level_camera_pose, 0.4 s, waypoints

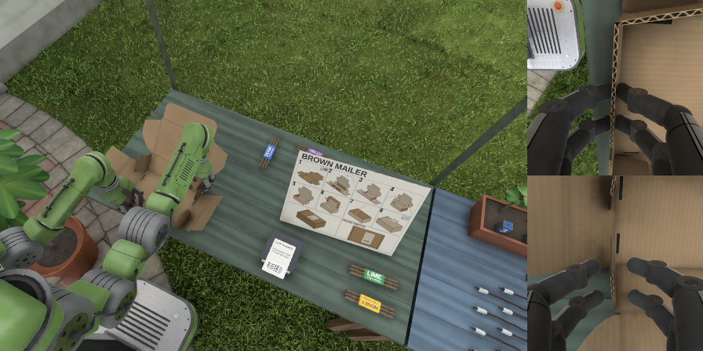R -206 988 500, -13 98 -14, -93 -7 36, 25, tips 18 -21 146, 18 19 146, -18 21 146, -18 -20 146. L -429 1022 431, 17 98 -5, 41 -3 91, 0, tips 18 7 146, 18 -6 145, -18 -8 143, -18 5 145. Base. Camera 1079, 3 88 48, 100 -3 0
R449747375487598486407493536025t500500500i500500500m500500500r500500500 L393756358517598495541497591000t500500500i500500500m500500500r500500500 B500500500

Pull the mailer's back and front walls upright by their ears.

R448753374487598486407493536014t500506499i500494500m500493499r500506500 L393756358516598495542498591000t500485493i500529480m500515493r500481490
